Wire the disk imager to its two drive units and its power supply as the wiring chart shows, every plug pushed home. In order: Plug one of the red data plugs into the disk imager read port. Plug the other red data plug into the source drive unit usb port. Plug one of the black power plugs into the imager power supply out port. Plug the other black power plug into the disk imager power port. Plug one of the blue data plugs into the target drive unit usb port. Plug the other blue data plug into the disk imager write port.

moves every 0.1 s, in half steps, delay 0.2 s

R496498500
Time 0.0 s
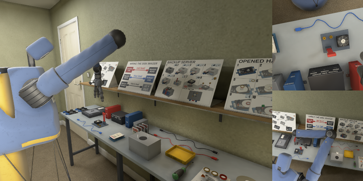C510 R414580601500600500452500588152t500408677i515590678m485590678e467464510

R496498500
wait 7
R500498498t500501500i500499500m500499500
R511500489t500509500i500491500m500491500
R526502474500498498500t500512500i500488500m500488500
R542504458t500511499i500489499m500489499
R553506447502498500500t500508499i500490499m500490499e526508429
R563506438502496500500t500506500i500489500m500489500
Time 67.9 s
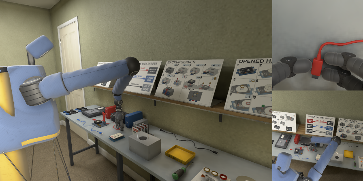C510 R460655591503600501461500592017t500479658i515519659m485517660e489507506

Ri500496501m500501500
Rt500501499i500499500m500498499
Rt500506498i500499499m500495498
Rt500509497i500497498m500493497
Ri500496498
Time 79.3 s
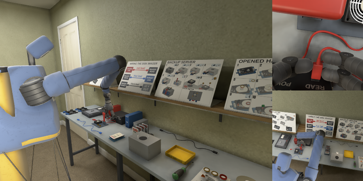C510 R430646637505600505427500569014t500481659i515516660m485517660e465502550

Ri500495500
Ri500495500
Ri500494500
Ri500494500
Ri500494499
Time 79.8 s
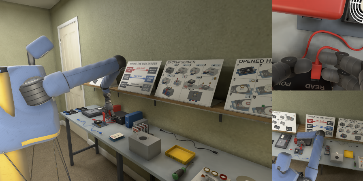C510 R430646637505600505427500569012t500479659i515510661m485518660e465502550

Rt500504498i500497498m500498499
Rt500509496i500495496m500494498
Rt500513494i500492494m500491496
Rt500513494i500491494m500492496
Ri500491495m500492496
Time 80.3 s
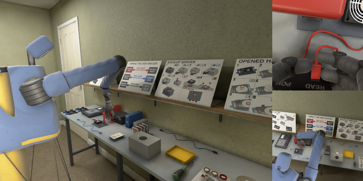C510 R430646637505600505427500569008t500481658i515507661m485516660e465502550

hold
R500498504i500491495
R505498506m500491496
R507498507
R509500509
R511500511
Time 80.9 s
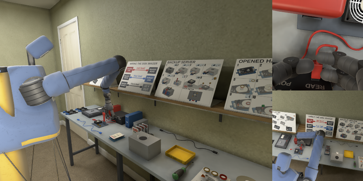C510 R430646637505600505427500569006t500483658i515506660m485516659e465502550

R511498513
hold
hold
R503498506
R500498502
R500496502t500507496i500498497m500495497
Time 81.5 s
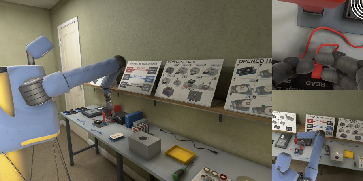C510 R431646638505600505427500569005t500483658i515505659m485516660e465503550

R500494502t500500499i500508500m500501499
Rt500494501i500515500m500505500
R498492502t500498500i500510500m500501500
R492480497t500492501i500513500m500508501e496486500
R483466492500498500500t500494500i500508500e495474494
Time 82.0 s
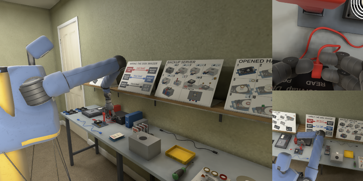C510 R431646638505600505427500569013t500481658i515513660m485518659e465503550

R469452487500486498500m500505500e491466495
R452448484498474498500e484458499
R441456493496460498500e473456513
R436470504496448500500e466466523
R443482513496444500500
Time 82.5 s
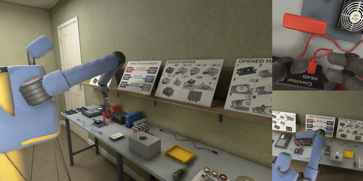C510 R425636636506600505421501561029t500473658i515525660m485525660e463493548

R450492519496442500500
R454496522496442500500
R456498522496442500500e463486532
R458498524498444500500e463484530
R456498524498444502500e463486530
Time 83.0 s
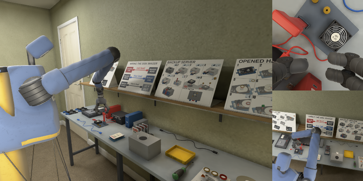C510 R410632639503600504401503511030t500473659i515525660m485525660e452486556

R456498524498444502500e468494527
R458498522500444500500e488518521
R458498522500442500500e488520521
R460500522500442502500e486522523
R456506522500444502500e490528523
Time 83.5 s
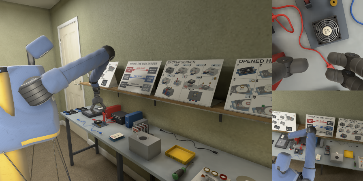C510 R398632646501600503410502457030t500473659i515525660m485525660e443484564

R456514520500446502500e492540527
R464528519500452500500e496552526
R469540515500460500500e500562526
R477538512502470502500e508564519
R485526507502480500500e505540512
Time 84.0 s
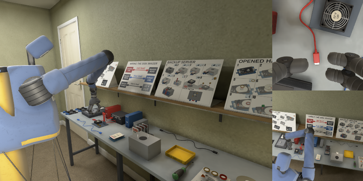C510 R387636652498600502444500417030t500473659i515525660m485525660e439492571

R490514501
R496502498500498500500
hold
hold
hold
